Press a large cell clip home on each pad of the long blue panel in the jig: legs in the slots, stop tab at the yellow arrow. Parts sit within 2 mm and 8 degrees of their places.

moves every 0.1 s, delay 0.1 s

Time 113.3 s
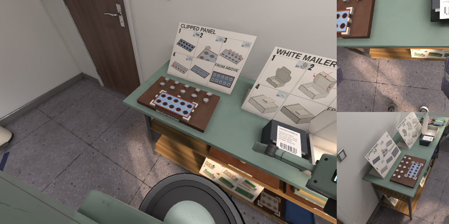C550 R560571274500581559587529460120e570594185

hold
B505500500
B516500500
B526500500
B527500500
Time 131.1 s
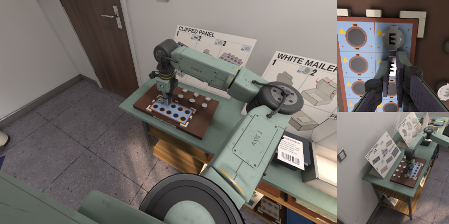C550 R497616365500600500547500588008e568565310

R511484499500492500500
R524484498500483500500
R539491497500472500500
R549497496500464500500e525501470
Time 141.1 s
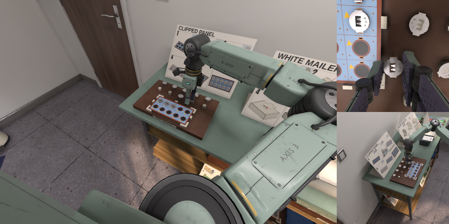C550 R519611360501600501547499588025e578550292

R478506482499503501500
R489507491499502501500
R496507497
hold
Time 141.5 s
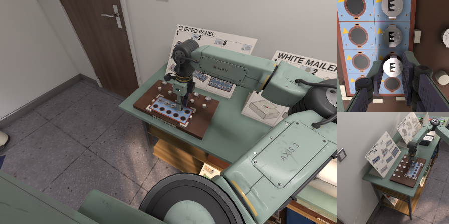C550 R513614355500600500550500587025e578550293

hold
hold
R500503500
R500506500500499500500
R500506500
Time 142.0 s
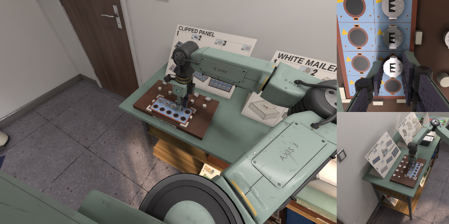C550 R513615355500600500550500587025e578551293

R500505500500499500510
R500503499500500500506
hold
R500501500
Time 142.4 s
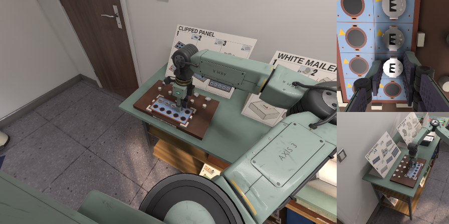C550 R513617355500600500549500587031e578552293

R500500500
R500496500
R500492500500500500490
R500493500500500500478
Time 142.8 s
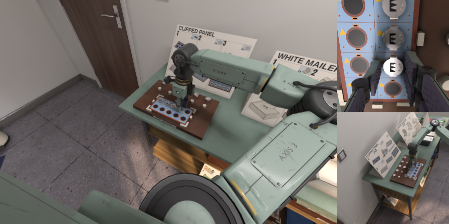C550 R513615355500600500549500587027e578551293

hold
hold
hold
hold
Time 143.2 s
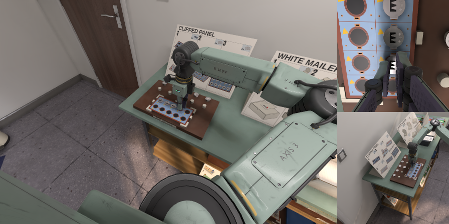C550 R513614355500600500549500587008e578550293

hold
R501504501
R501508501
R500510500
R500511500
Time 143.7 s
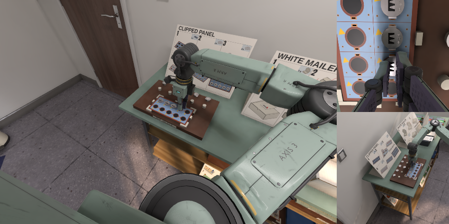C550 R513616356500600500549500587008e578551293

R500512500
hold
hold
R500500500
R500490502499500500526
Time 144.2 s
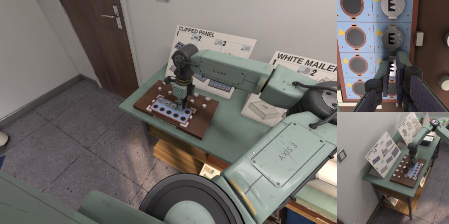C550 R513616356500600500549500587008e578551293

R501484510500502500500
R502484521500505500500
R503492535500509500500
R503498544500511500500
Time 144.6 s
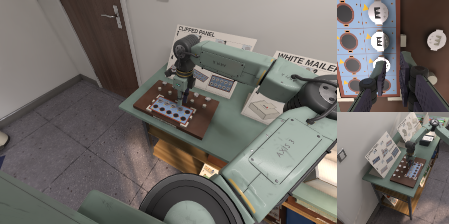C550 R514611364500600500555500583026e574549297

R503501540500510500500
R502502529501507500500
R502504515
R501505505501501500500
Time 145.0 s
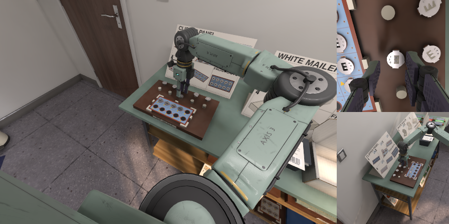C550 R515611377500600499564501577034e569551305

R500504501
hold
hold
hold
R500505500
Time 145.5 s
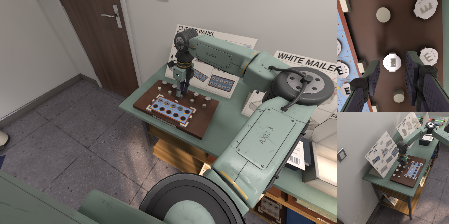C550 R515612377500600500564500577034e569551305

R500510500
R500510500
R500506500
hold
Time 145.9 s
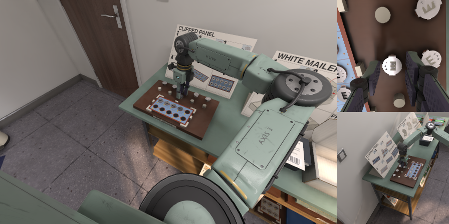C550 R515616377500600500564500577034e569553305

R500501500500500499483
hold
R499500500500500500500
hold
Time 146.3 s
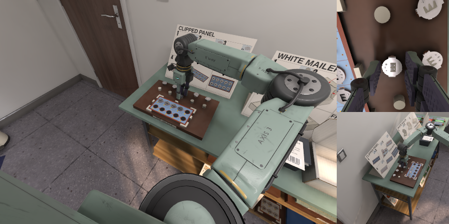C550 R515616377500600500564500577026e569553305

R500500500
hold
hold
R500495500
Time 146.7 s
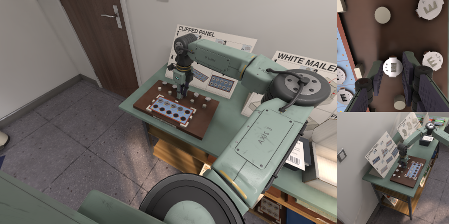C550 R515616377500600500564500577025e569553305

R500490500500501500500
R501488498500507500500
R501490495500515500500
R502494492500525500500
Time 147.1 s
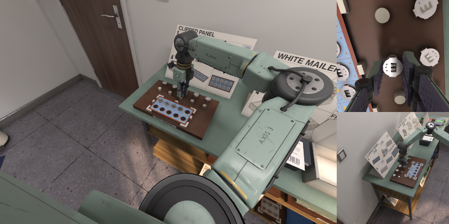C550 R515612377500600500570500572025e569550304

R503498489500534500500
R503500487500541500500e507495489
R503500486500545500500e509503491
R504501485499548500500e509500489
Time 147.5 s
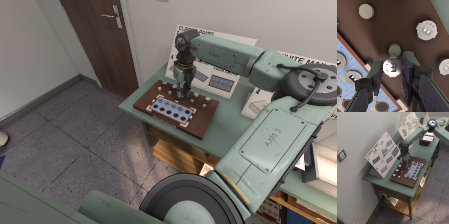C550 R516611372500600500596500526025e572548300

R504501485499547500500e508501490
R504500485500548500500e509503489
R503500485500549500500e507497488
R503500485500548500500e507498488
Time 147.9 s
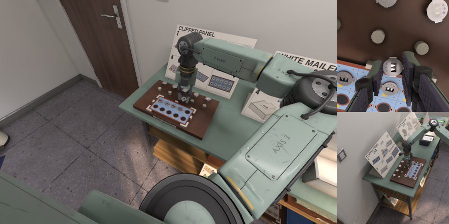C550 R518611365500600500590500457025e575548295

R504499485500548500500e508502489
R504500486500548500500e507498488
R504500485499549500500e508502489
R503500485499548500500e507501489
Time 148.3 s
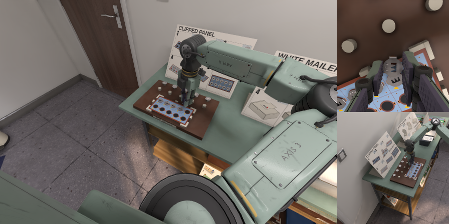C550 R519611359500600500540500408025e579548290

R504500486500548500500e505494487
R503500486500544500500
R503500487500539500500
R502503491500529501500
